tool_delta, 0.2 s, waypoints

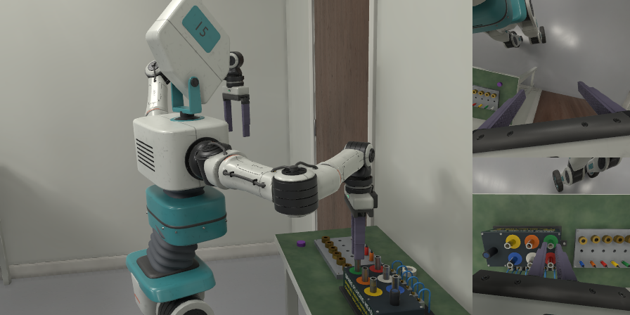R 285 532 1124, 0 100 0, 5 0 100, 20. L -12 309 1732, 0 100 0, -46 0 89, 128. Base. Camera 652, -1 23 97, 100 5 0

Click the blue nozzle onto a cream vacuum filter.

R488519497500500500500 L500500500 B500500500
